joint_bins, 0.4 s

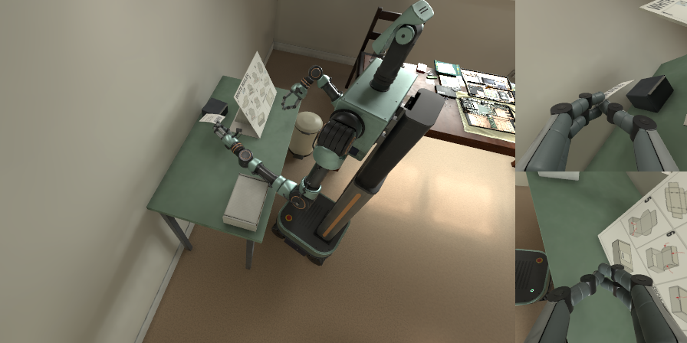R joints 1 9 122 47 -97 11, 456 -124 943, 26 62 -74, 94 1 34, 0, tips 0 -4 145, 12 4 146, -12 6 146. L joints -4 13 98 109 -14 -45, 622 240 987, 96 -27 8, -16 -75 -65, 0, tips 0 5 145, 12 -3 146, -12 -5 145. Torso joints 740. Base. Camera -10 828 1906, 29 -45 -84, -80 -60 5

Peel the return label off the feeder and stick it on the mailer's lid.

128 130 126 130 129 128 0 128 128 128 128 128 128 128 128 128 129 127 127 123 128 131 1 128 128 128 128 128 128 128 128 128 128 88 154 164
